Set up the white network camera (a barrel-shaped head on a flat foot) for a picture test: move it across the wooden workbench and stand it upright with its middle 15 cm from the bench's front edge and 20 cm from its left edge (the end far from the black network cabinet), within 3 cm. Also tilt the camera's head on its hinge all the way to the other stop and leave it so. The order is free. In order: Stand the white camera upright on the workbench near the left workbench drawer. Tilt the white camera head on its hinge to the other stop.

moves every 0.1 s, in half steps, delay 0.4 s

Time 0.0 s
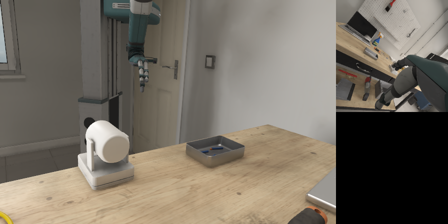C515 R480530471513588455515454413096t515488623i521606624m504606625e479434457

hold
R502496484501500504500
R501490459502498509500
R501484431505496515500
R502478408508494520500
R502474392509494523500
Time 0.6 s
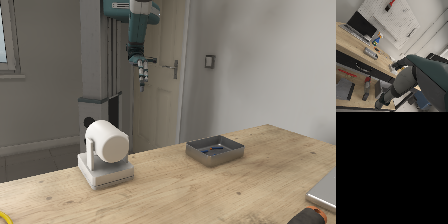C515 R480530471513588455515454413096t515488623i521606624m504606625e479434457

R501472384509492525500
R502470380509490525500
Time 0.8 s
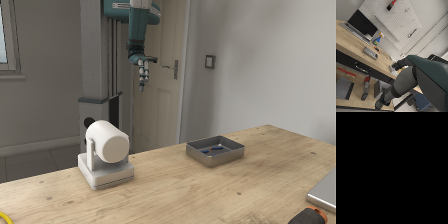C515 R480530467510589456517455413096t515488623i521606624m504606625e478429457

R503470378511488525500
R501472377511488525500
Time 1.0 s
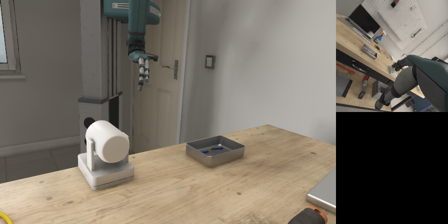C515 R480527455503591459523459412096t515488623i521606624m504606625e477418456

R500472379511486525500
R502472380511486523500
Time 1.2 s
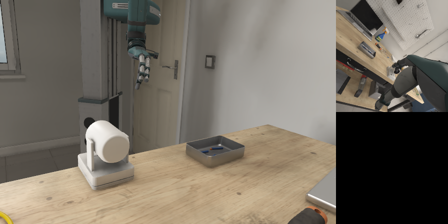C515 R480524442496592462530465411096t515488623i521606624m504606625e475405457

R502472380511486523500
R502472380511484523500
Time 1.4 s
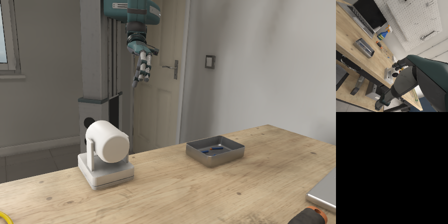C515 R480521429489593465537471412096t515488623i521606624m504606625e474394460

R502474380512484521500
R500486381510486519500
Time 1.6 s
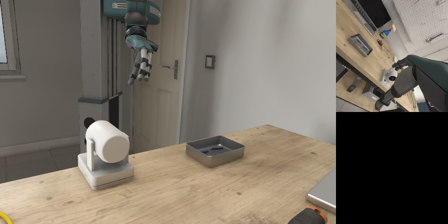C515 R480519419484593467542476412096t515488623i521606624m504606625e473388462

R495502382509488516500
R494518398506492511500
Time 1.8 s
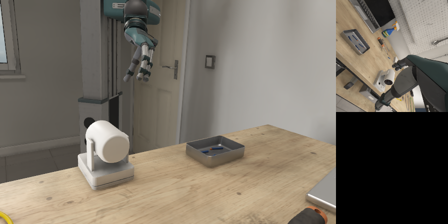C515 R480515403476592470550486415096t515488623i521606624m504606625e472385463

R493530423501498504500
R493532449
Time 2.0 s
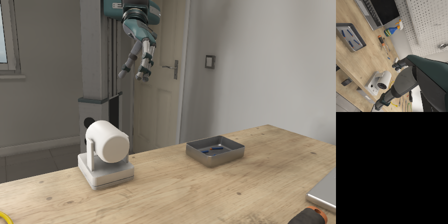C515 R480513390470592473556493417096t515488623i521606624m504606625e472384463

R494524470498502500500
R497514487
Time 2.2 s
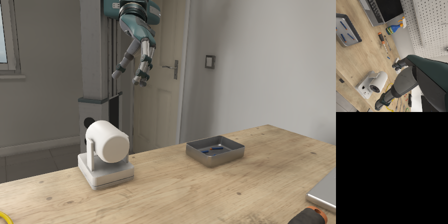C515 R479513378466591474559499419096t515488623i521606624m504606625e471389461

hold
R502502500
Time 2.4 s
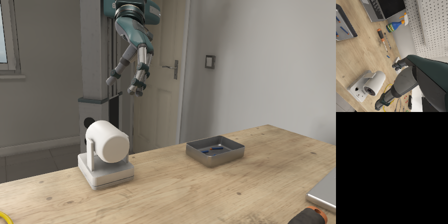C515 R478516372465590475560501420096t515488623i521606624m504606625e470396459

hold
hold
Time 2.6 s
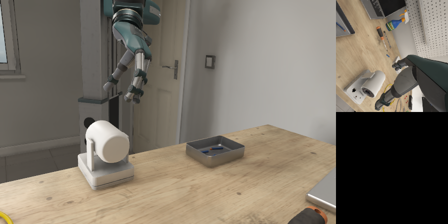C515 R478519368465590475559500419096t515488623i521606624m504606625e470401457

R501510496
R501524488502502498500
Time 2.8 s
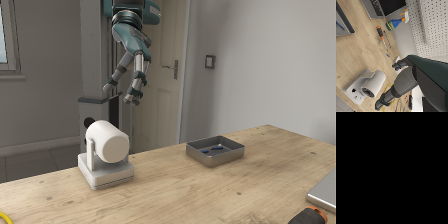C515 R478519368465590475559500419096t515488623i521606624m504606625e470402457

R502538484
R500546480500504498500
R496548483500504498500
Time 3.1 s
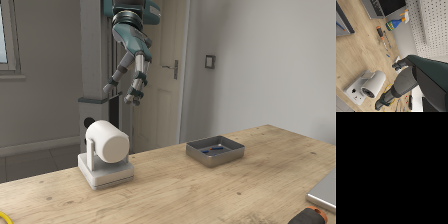C515 R478519368465590474559500419096t515488623i521606624m504606625e470402457

R492544488
R492538492500502500500
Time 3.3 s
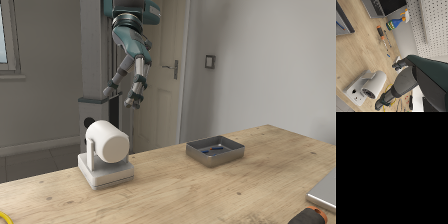C515 R478522367465591475559500419096t515488623i521606624m504606625e470405457

R493530496
R497518497
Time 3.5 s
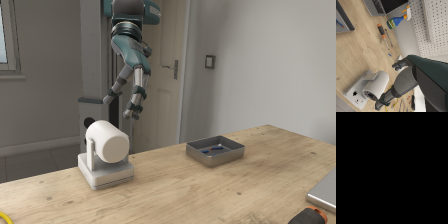C515 R478525365466591476558500419096t515488623i521606624m504606625e470410456

R498508500
hold
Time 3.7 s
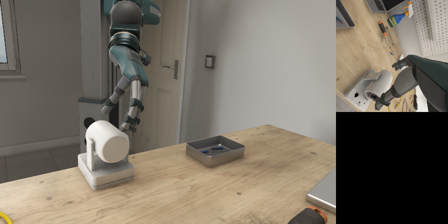C515 R477532363466591477557500418096t515488623i521606624m504606625e470416455

hold
Rt500501500i500499500m500499500
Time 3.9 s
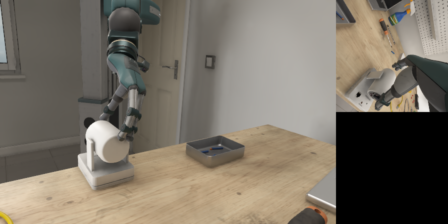C515 R476535362466591477556500417096t515488623i521606624m504606625e469420455

R498502498t500505501i500495501m500495500
R497506497t500504501i500494501
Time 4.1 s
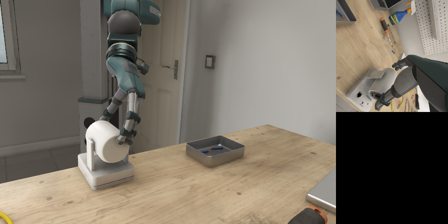C515 R476536362466591477556500417096t515488623i521606624m504606625e469421455

R496506499t500508501i500493501m500495500
Rt500507500i500494500m500495500
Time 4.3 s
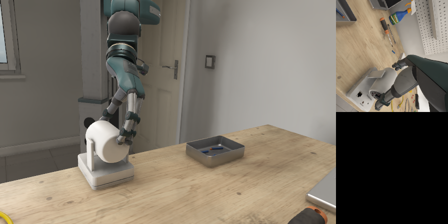C515 R476536362466591477556500417096t515488623i521606624m504606625e469421455

Rt500506500i500495500m500495500
Rt500505500i500501500m500495500
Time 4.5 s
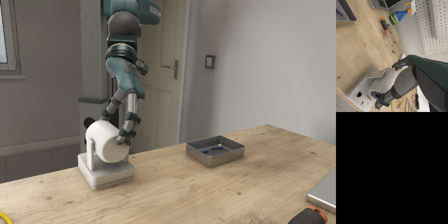C515 R476536362466591477556500417096t515490623i521604625m504605625e469421455

Rt500501500m500495500
Rt500502500i500499500m500499500
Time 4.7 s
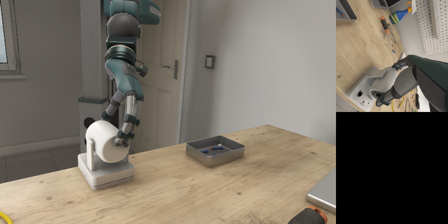C515 R475537362466591477556500417090t515495624i521598626m504601625e469422455

Rt500518501i500487501m500495500
Rt501535498i499476501m500489500
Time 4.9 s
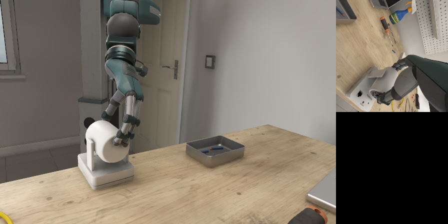C515 R475537362466591477556500417085t515498624i521597625m504598625e469422455

Rt503548493i499469499m500483499
hold
Ri499469499m500483499
hold
R500498500
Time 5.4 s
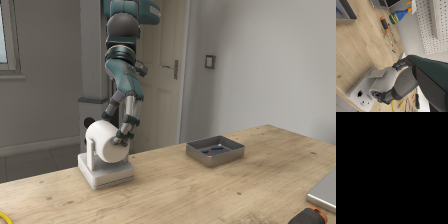C515 R475537362466591477556500417080t515501624i521595625m504596625e469422455

R500486500
R502472500
R506452501
R513438507
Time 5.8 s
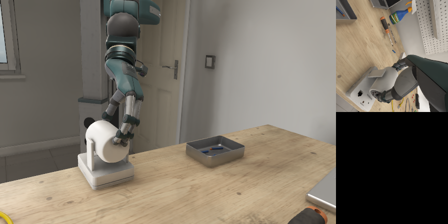C515 R475537362466591477556501417079t515501625i521595625m504596625e469422455

R535438516500494500500
R561450528500490500500
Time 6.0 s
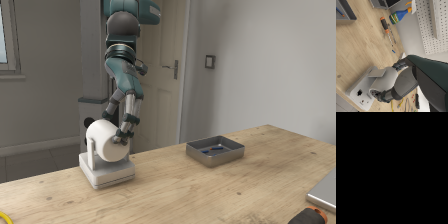C515 R475537362466591477556501417079t516501625i521596625m504596625e469421455

R589470542500484500500t500546492i499468499
R608486551500482500500
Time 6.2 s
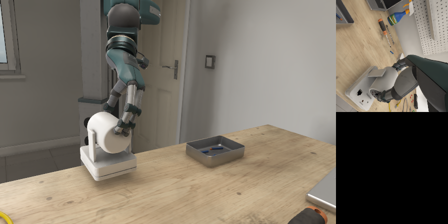C515 R476532362466591477556500417079t517501625i521596625m504596625e469417455

R615496554500480500500
R617498553500478500500
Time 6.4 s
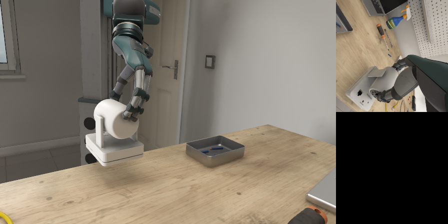C515 R481525364467591476559500419079t517501625i521596625m504596625e471410456

R617496553500478500500
R619498555502478500500
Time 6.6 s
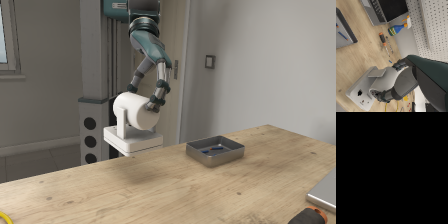C515 R491522369468591474563500423079t516502625i521596625m504596625e475405457

R619498555500478500500
R617498555500478500500
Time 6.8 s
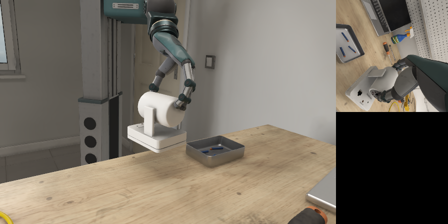C515 R503522375470591471569500428079t516502625i521596625m504596625e481403459

R617496553500478500500
R619496553500478500500
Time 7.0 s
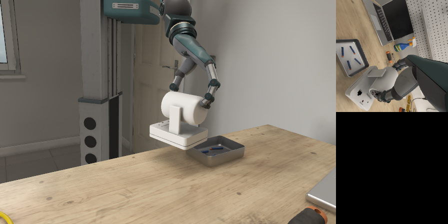C515 R516522380473591469575500434079t516502625i521596625m504596625e487401461

R619498555500478500500
R619498555500480500500
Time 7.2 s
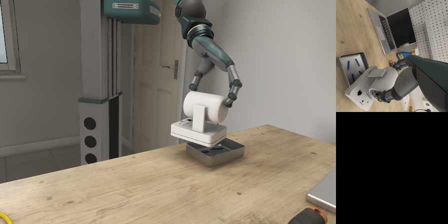C515 R528522386475591467580500440079t516502625i521596625m504596625e493401463

R619498555500480500500
R617498555500480500500
